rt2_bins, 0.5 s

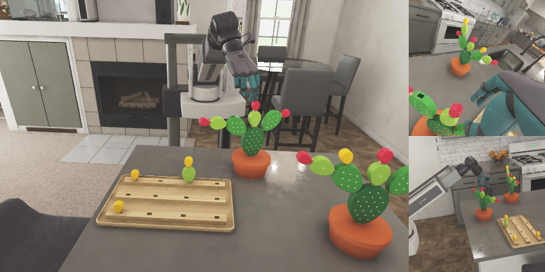R 668 53 281, -2 15 -99, 98 22 2, 33, tips 15 23 122, 24 71 123, 7 71 123, -8 30 73, -18 30 65. Base. Camera 1416 -187 507, -89 12 -43, 13 99 2

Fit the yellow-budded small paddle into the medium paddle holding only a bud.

0 151 45 118 147 131 89 165 128 129 128 128 128 128 128 128 128 128 128 129 128 129 130 128 128 128
